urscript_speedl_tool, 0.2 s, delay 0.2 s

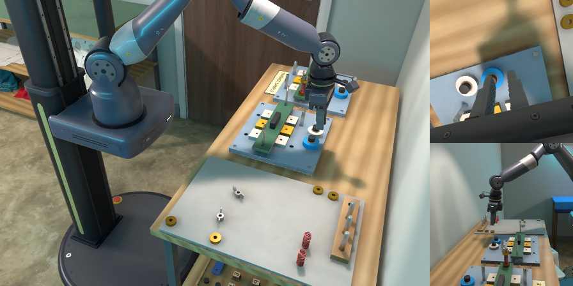R 310 621 886, 13 99 -6, -43 0 -90, 20. Base. Camera 1531, 0 62 79, 100 -1 0

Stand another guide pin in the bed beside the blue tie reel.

speedl(in_tool([0.125, 0.200, 0.022, 0.01, -0.01, 0.03]), a=5)
rq_move(200)
set_base([0.000, 0.000, 0.00])
